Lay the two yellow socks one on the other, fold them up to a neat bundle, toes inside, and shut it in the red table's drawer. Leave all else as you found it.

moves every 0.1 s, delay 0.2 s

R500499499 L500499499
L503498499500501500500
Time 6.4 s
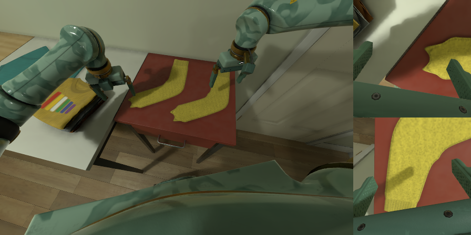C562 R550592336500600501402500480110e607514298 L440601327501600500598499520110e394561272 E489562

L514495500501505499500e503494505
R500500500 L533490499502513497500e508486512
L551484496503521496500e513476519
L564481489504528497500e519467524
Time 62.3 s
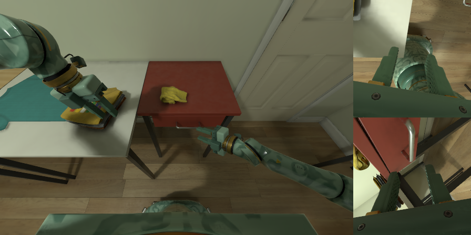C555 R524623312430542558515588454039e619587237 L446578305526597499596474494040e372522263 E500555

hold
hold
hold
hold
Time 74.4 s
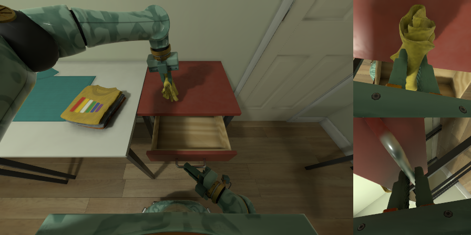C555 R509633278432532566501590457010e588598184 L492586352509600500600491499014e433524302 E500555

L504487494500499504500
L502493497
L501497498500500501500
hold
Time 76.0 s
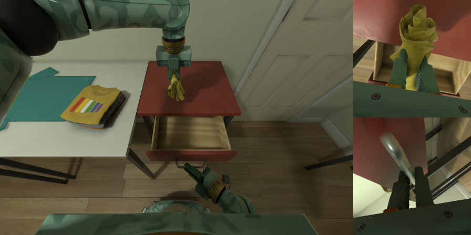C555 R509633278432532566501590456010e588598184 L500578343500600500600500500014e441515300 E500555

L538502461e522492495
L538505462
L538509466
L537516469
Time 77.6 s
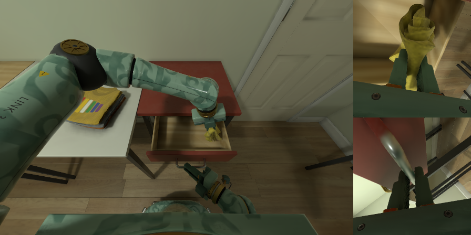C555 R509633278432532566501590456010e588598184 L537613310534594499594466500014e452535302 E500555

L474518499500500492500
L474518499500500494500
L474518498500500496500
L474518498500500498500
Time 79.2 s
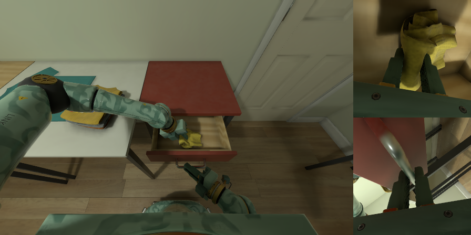C555 R509633278432532566501590456010e588598184 L510636310547588500588453500021e421552300 E500555

hold
hold
hold
hold
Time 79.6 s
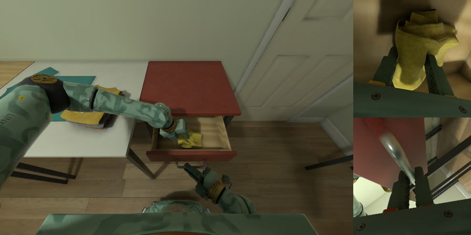C555 R509633278432532566501590456010e588598184 L510636311547588500588453500040e421552300 E500555

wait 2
L498496499
L495492499501500501500
L491486499501500503500
L488479500500500505500
L486470499499500506500
L486463499500500506500
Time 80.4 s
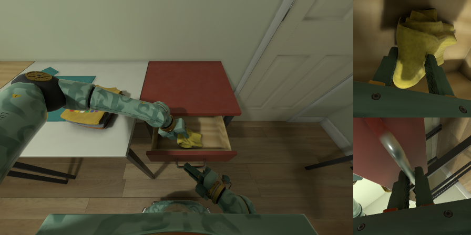C555 R509633278432532566501590456010e588598184 L508633310545589500589455500040e420549300 E500555

L484458498500500507500
L480455497500500507500
L476454495500500506500
L472455493499500506500
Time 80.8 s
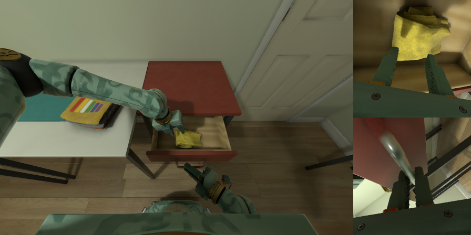C555 R509633278432532566501590456010e588598184 L501618310537593500593463500040e416536300 E500555

L472460492499500506500
L475467493499500505500
L482476495
L488484497500500502500
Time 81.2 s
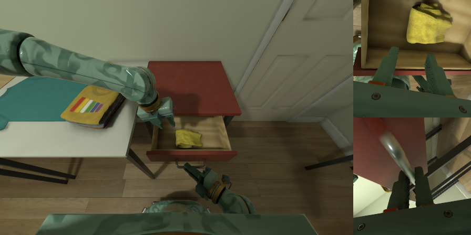C555 R509633278432532566501590456010e588598184 L490600308529596500596471501040e408521295 E500555

L494492498
hold
L500499499
hold
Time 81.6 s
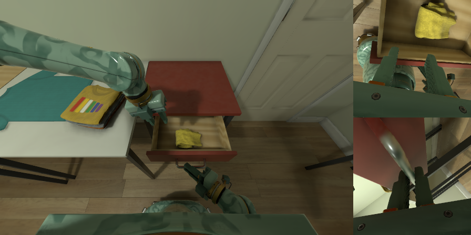C555 R509633278432532566501590456010e588598184 L485593307526597500597474501040e404516292 E500555

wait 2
R500499503
R500499510
R500499523
R500499537
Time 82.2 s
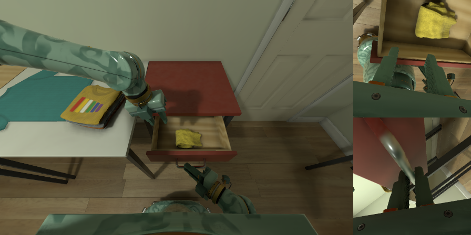C555 R509633278432533565501590456010e588598185 L485593307526597500597474501040e404515292 E500555

R499500547e492521536
R499500552
R499500554
R500500555501501500500
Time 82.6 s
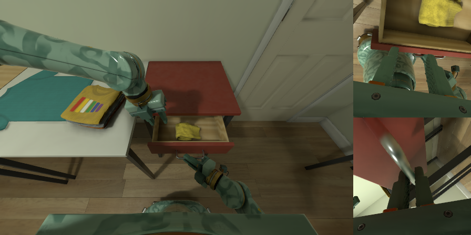C555 R509633290431533565501590455010e586604194 L485593307526597500597474501040e404516292 E500555

R500499553e493513545
R500499549e494509543
R500499542
R500499535
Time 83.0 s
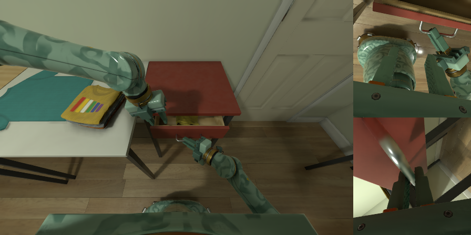C555 R509633311431532565500590456010e583611213 L485593307526597500597474501040e404516292 E500555

R500499527
R500499521
R500499515
R500500511
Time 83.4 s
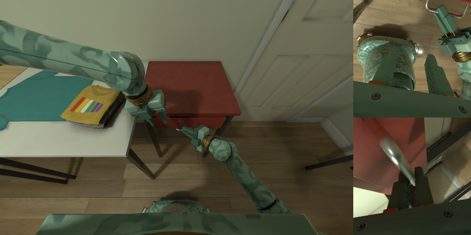C555 R509633324431532565500590456010e582612225 L485593307526597500597474501040e404516292 E500555

hold
R500499507
hold
hold
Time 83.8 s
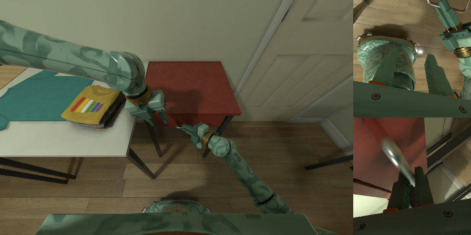C555 R509633327431532565500590456010e582613228 L485593307526597500597474501040e404516292 E500555

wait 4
R500499505501501500510
R500499503501501500526
R499500500
R500499495
R503497493
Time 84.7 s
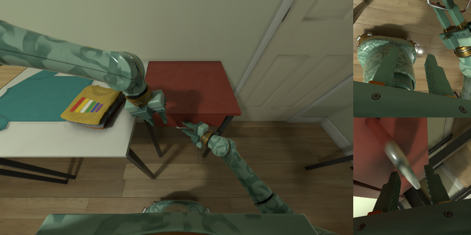C555 R509633328431532565500590456036e581613227 L485593307526597500597474501040e404515292 E500555

R507496491
R514494487
R520490481
R525488476e527488478
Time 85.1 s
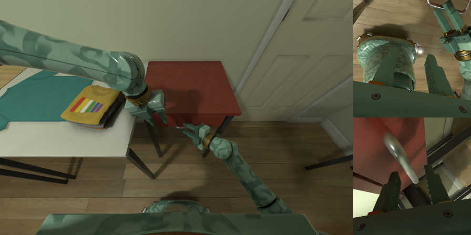C555 R511632325432532565500590456036e582612225 L485593307526597500597474501040e404516292 E500555

R527487473e531485476
R525487475e529484477
R522489478e524484480
R516492484e518487486
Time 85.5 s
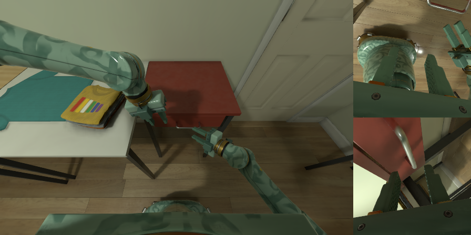C555 R522627314432532566500590456036e592608216 L485593307526597500597474501040e404516292 E500555

R510494490e512491491
R505497495e506496496
Re502498499
hold
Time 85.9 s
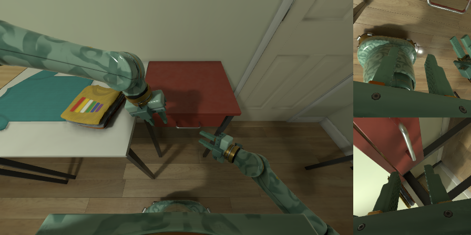C555 R528624308431532565500590456036e600603209 L485593307526597500597474501040e404516292 E500555

hold
hold
hold
hold
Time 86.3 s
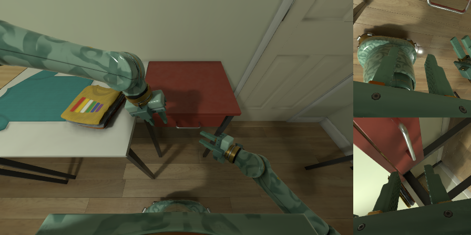C555 R528624308431532565500590456036e601602209 L485593307526597500597474501040e404516292 E500555

hold
hold
hold
hold
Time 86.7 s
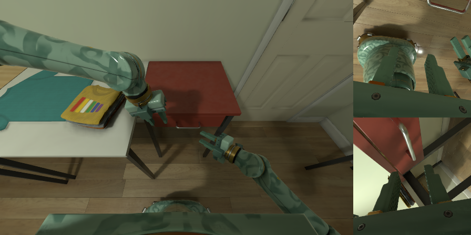C555 R528624308431532565500590456036e601602209 L485593307526597500597474501040e404516292 E500555

hold
hold
hold
hold
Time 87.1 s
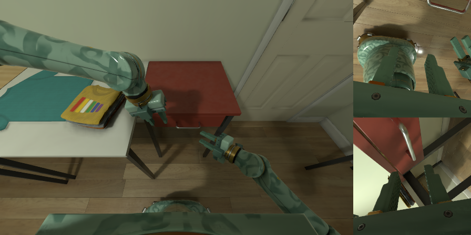C555 R528624308431532565500590456036e601602209 L485593307526597500597474501040e404516292 E500555

done
